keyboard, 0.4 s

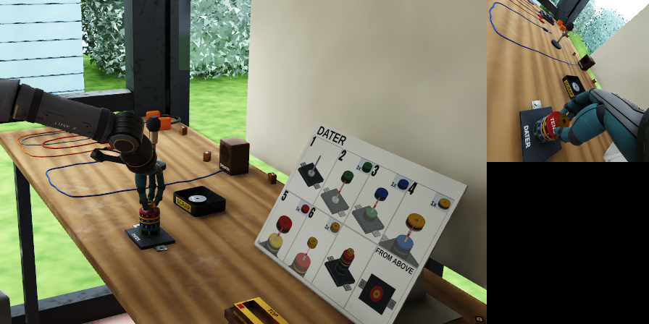R -183 574 1369, -1 100 -1, 40 1 92, 19, tips 12 23 104, 21 55 105, 5 55 105. Base. Camera 1459, 1 33 94, 100 -4 0

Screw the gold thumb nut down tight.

> a1 f1 e38 x15 thumb 1 3 -1 index -1 -1 -1
